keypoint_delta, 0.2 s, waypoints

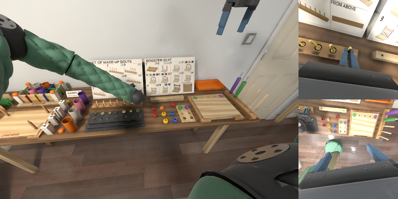R 329 95 529, 0 100 0, 92 0 40, 110. L -93 568 644, -8 71 70, 99 0 11, 6. Base. Camera 619, 0 66 75, 100 0 0

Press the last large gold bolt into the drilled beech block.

R501500500499500500499500500 L500501500495500499507500501 B500500500
